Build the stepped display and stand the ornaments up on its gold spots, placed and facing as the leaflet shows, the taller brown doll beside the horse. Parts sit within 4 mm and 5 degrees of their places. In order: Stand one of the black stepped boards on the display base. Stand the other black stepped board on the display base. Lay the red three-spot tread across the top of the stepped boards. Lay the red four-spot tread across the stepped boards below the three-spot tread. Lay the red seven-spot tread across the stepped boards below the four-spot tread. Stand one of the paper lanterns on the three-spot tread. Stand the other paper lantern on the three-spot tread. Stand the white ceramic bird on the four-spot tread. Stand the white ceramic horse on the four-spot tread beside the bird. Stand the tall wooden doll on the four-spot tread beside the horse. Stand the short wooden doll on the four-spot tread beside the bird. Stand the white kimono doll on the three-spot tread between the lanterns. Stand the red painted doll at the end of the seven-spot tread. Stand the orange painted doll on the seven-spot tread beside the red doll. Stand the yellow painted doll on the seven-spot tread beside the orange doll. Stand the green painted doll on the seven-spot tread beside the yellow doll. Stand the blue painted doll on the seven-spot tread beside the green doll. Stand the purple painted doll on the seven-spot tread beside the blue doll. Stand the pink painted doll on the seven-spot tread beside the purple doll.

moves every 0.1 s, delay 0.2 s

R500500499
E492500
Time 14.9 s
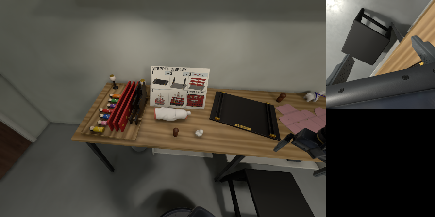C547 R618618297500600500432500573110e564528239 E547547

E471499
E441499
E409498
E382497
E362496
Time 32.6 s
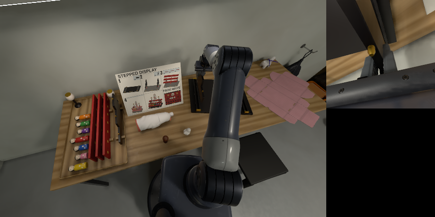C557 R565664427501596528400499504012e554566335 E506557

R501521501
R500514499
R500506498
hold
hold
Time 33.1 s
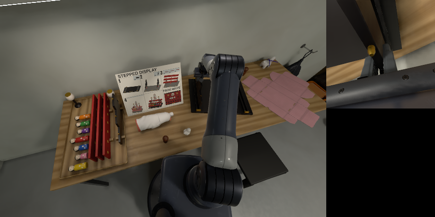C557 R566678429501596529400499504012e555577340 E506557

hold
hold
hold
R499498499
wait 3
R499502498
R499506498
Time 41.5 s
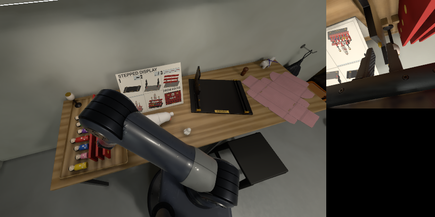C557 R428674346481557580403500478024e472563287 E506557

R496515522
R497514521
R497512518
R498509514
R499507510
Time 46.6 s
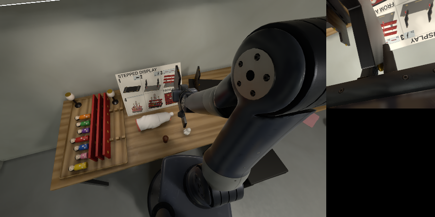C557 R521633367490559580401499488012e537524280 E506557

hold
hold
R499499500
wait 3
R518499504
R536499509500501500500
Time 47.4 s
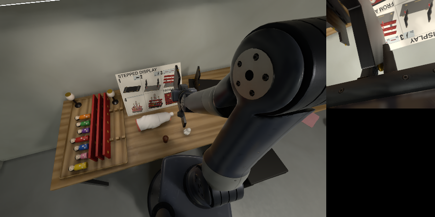C557 R521633368489559580401499488012e537525281 E506557

R544499510500502500500
R544499511500502500500
R544499511
R546499512500502499500
R550499513
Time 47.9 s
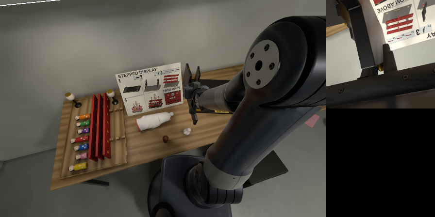C557 R540633373491559580401498490012e544525284 E506557

R552499513499502500500
R552499513499502500500
R552499513
R552499513500502500500
R553499513
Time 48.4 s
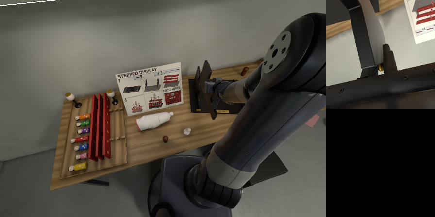C557 R567633381493560580400498492012e556528290 E506557

R553499514500502499500
R552501515500502499500
R551503516500502500500
R550506517500502500500
R548510519500503499500
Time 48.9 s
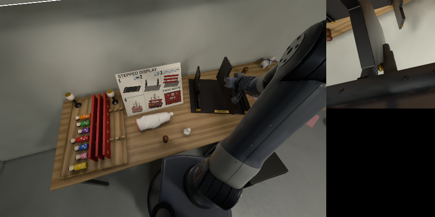C557 R593633388495560580400499495012e566533295 E506557

R546514521
R545519522500502500500
R541521523500502500500
R538524525500502500500
R536528526500502500500
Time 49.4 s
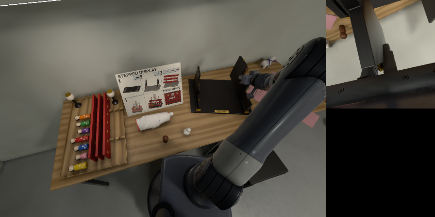C557 R619641399498561579400499498012e582546306 E506557

R534530527500502499500
R531530527500502499500
R529531527500502500500
R528530525500502500500
R522528520
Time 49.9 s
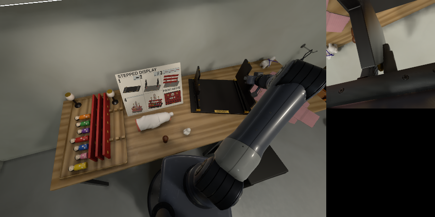C557 R641659415501562578400499502012e597574319 E506557

R514526513501501499500
R505520507
R501514503
R499506501
hold
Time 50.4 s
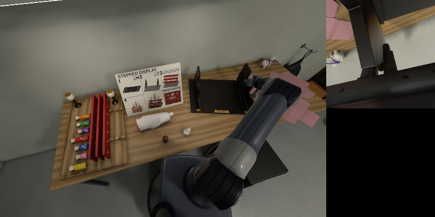C557 R650673423502562578400499504012e601592323 E506557

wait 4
R499498499
hold
R499498499
hold
R499498499
hold
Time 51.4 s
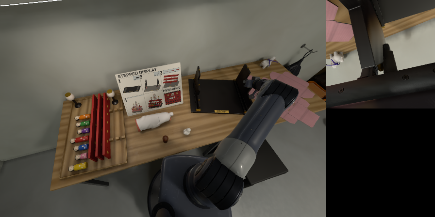C557 R649674423502562578400499504012e601592324 E506557

R499500498
R499503497
R499506496
R499507498
R499506500
R499504502
R499502502
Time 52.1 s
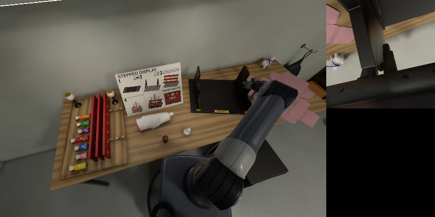C557 R649678423503562578400499504012e602594324 E506557

R499502501501500500500
R499503499502500500500
R499503498503500500500
R500504498503500500500
R500503498503500500500
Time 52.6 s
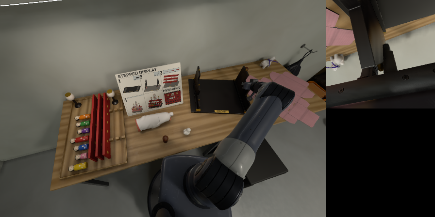C557 R649680423503561579400499504012e602596324 E506557

R499503498
R499502498501500500500
R499503498501500500500
R499502498
hold
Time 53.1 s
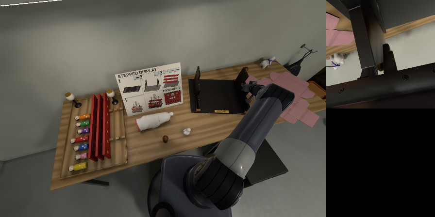C557 R649682423503557582400499504012e603597324 E506557

hold
R499501499499500500512
R499499499
hold
hold
hold
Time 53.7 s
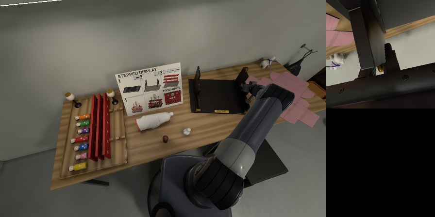C557 R649682423503557582400499504022e603597324 E506557

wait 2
R499495493
R499490487
R499486481
R498484477
R498481476
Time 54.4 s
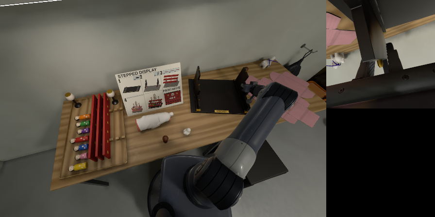C557 R649679419503557582400499504024e603591322 E506557

R498478477
R499477482
R499476488
R499480493
R499486497
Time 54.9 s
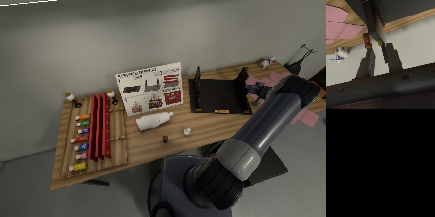C557 R649670409503557582400499504024e603579317 E506557

R499493499
hold
hold
hold
hold
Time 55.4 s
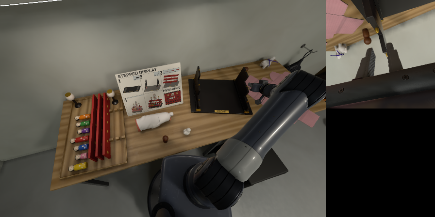C557 R649664407503557582400499504024e602574315 E506557

B501503500
B506514498
B513528497
B518540495
B521547494
B522550494
B522548495
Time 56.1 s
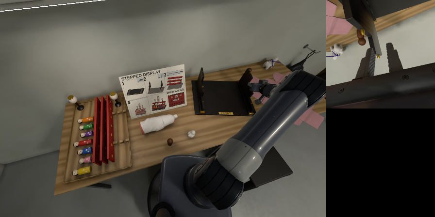C557 R648664407503557582400499504024e599574316 E506557

R500499499 B518540495
B512527497
B506513499
hold
hold
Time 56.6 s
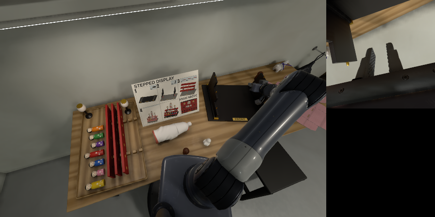C557 R649663407503557582400499504024e603574314 E506557

hold
hold
R492499497499501501500
R483499493498502502500
R473499489497504504500
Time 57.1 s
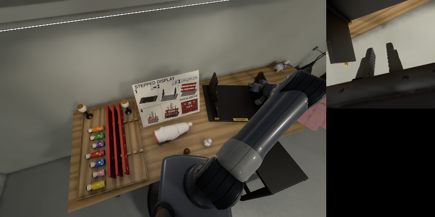C557 R648664407503557582400499504024e601573314 E506557

R466500487496505505500
R458500484495505505500
R452501482494505504500
R448501480493505504500
R449501480492504504500
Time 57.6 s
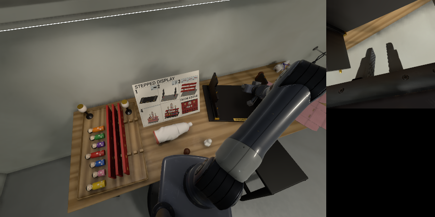C557 R634664401505563578401492512024e594563314 E506557

R450501480492504503500
R449501481492503502500
R448501480492502501500
R450501480493501501500
R449501480493500501500
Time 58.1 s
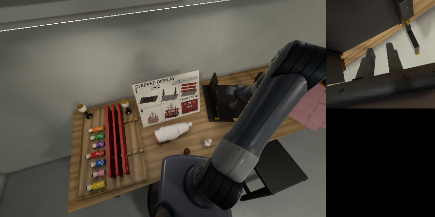C557 R603665390507574566403489522024e575548313 E506557

R448502480492500500500
R449502480492499499500
R449501480492498499500
R449501480492497498500
R449502480493496498500
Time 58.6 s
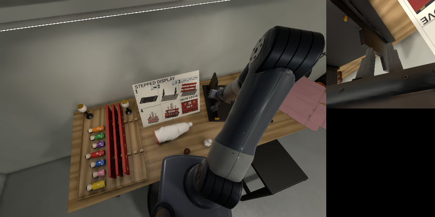C557 R578665380508582556403493524024e562541311 E506557

R449502480493495498500
R449502480493495498500
R449502479493494498500
R449502479493493498500
R449501480494493497500
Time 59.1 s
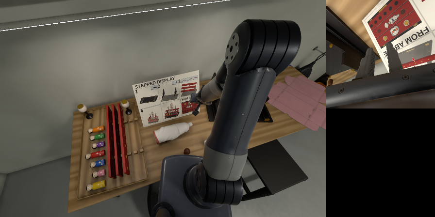C557 R547666368508589544401501516024e541536307 E506557

R449501480494493497500
R449501481494492498500
R449501481495492498500
R450501481495493498500
R450501481495493498500
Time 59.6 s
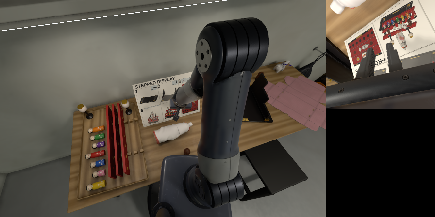C557 R522666358508593536400507504024e529535304 E506557

R450500482495493498500
R450500481495493499500
R451500481496494500500
R450500482496495500500
R450500482495496500500
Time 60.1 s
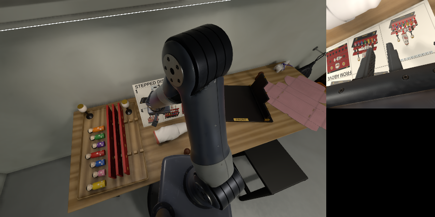C557 R494667348508596528401511490024e514536299 E506557

R450500481495496501500
R450500481495497501500
R449500481494497501500
R450500482494498502500
R450500481494498503500
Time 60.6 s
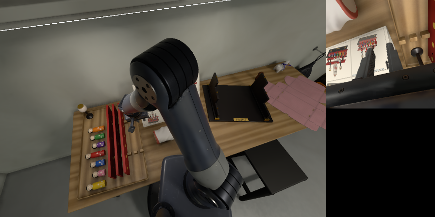C557 R466667337507598520402511481024e500540294 E506557

R449500480493498503500
R451500481493499503500
R451500481492499503500
R455502482492498503500
R464508486494499502500
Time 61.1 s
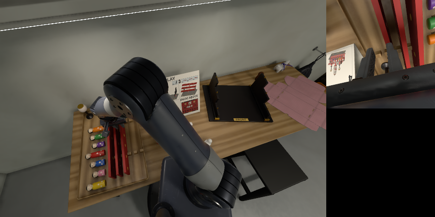C557 R436667326502600507403504477024e485550292 E506557

R475514491
R487516495
R495514498
R500508500
R501502500
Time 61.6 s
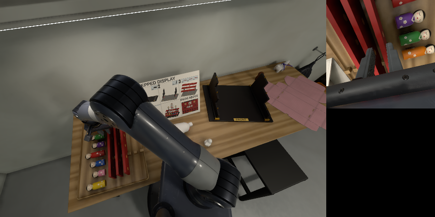C557 R421673320500600500403500475024e478558292 E506557

hold
hold
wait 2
R503500500
hold
hold
